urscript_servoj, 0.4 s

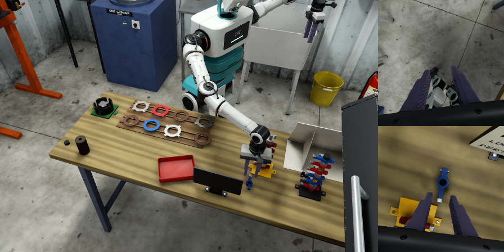R joints 76 35 -82 39 -97 80 61, 604 -404 48, 0 0 -100, -84 -54 0, 38. L joints 135 76 -108 108 -71 111 -94, 361 399 338, 0 0 -100, 79 -61 0, 45. Torso joints 398. Base. Camera 995 -1209 1186, -50 51 -70, 71 71 0
servoj([1.3195, 0.6097, -1.4364, 0.6761, -1.6940, 1.4049, 1.0608]) # right
rq_move(179) # right
servoj([2.3607, 1.3311, -1.8897, 1.8884, -1.2450, 1.9376, -1.6404]) # left
rq_move(165) # left
set_torso([0.398])
set_base([0.000, 0.000, 0.0000])

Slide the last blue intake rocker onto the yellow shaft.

servoj([1.2978, 0.5860, -1.4344, 0.6269, -1.6904, 1.3797, 1.0370]) # right
servoj([2.3600, 1.3296, -1.8900, 1.8873, -1.2450, 1.9373, -1.6404]) # left
